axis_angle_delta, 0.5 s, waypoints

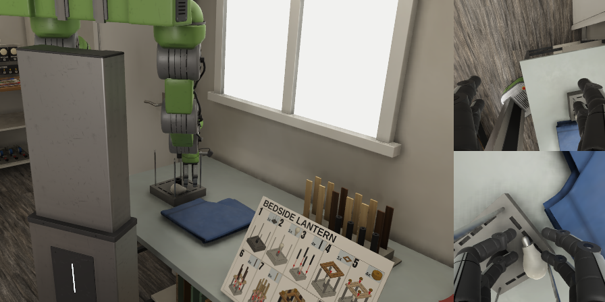R 514 -39 85, -1 0 -100, -89 -45 1, 33, tips 18 -25 147, 18 25 147, -18 25 147, -18 -25 147. L 470 423 339, 0 -1 -100, 75 -66 0, 126, tips 18 74 147, 18 -74 147, -18 -74 147, -18 74 147. Base. Camera -1012 -714 826, 89 30 -34, 34 -94 4

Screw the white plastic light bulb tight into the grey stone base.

right position: -0.1 -0.1 -3.4; rotation: -0.24 -0.93 -0.28 0.6; gripper: 3.3; thumb: 0.0 0.0 0.0; index: 0.0 0.1 0.0; middle: 0.0 0.1 0.0; ring: 0.0 -0.1 0.0
left position: 0.0 0.0 0.0
